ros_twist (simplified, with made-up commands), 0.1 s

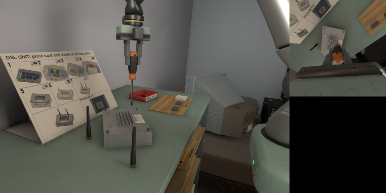R 561 29 248, 0 0 -100, -59 -81 0, 31. Base. Camera 228 651 322, 39 -88 -28, -91 -42 4

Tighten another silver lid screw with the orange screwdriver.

twist: {linear: {x: -0.008, y: 0.093, z: -0.002}, angular: {x: 0.00, y: 0.02, z: 2.12}}
gripper: {position: 0.022}
cmd_vel: {linear: {x: 0.000, y: 0.000}, angular: {z: 0.00}}
